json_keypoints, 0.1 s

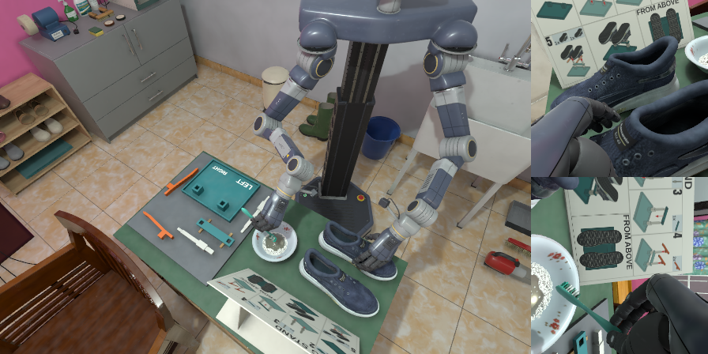R 546 -371 155, 0 -65 -76, 100 -1 0, 3, tips 15 37 124, 19 56 125, 3 53 125, -13 51 121, -28 52 109. L 576 -17 62, -20 -37 -91, -88 47 0, 92, tips 15 7 124, 21 -100 125, 4 -100 125, -12 -101 122, -28 -101 104. Base. Camera 1005 -270 1039, -59 -9 -80, -9 99 -5
{"right": {"points": [545.9, -293.5, 246.4, 534.1, -370.9, 154.7, 557.3, -371.0, 154.8], "thumb": [14.9, 36.8, 123.7], "index": [18.9, 56.5, 125.4], "middle": [2.7, 53.5, 124.9], "ring": [-12.9, 50.8, 121.2], "little": [-28.0, 52.1, 109.3]}, "left": {"points": [600.4, 27.1, 171.3, 526.6, 9.3, 62.7, 625.8, -43.7, 62.2], "thumb": [15.3, 7.0, 124.1], "index": [21.0, -100.5, 125.3], "middle": [4.1, -100.4, 125.3], "ring": [-12.5, -101.0, 121.6], "little": [-28.2, -100.9, 104.2]}, "base": [0.0, 0.0, 0.000]}

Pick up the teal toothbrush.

{"right": {"points": [546.3, -293.4, 236.5, 536.2, -370.8, 144.9, 556.2, -370.9, 144.9], "thumb": [12.8, 66.1, 109.6], "index": [19.9, 34.3, 115.1], "middle": [4.6, 43.9, 119.8], "ring": [-12.4, 48.1, 120.0], "little": [-28.0, 52.0, 109.3]}, "left": {"points": [600.6, 26.9, 171.1, 529.0, 7.9, 62.4, 623.7, -42.7, 62.0], "thumb": [15.3, 2.0, 124.1], "index": [21.0, -96.5, 125.3], "middle": [4.1, -96.4, 125.3], "ring": [-12.5, -97.0, 121.6], "little": [-28.2, -97.9, 106.2]}}
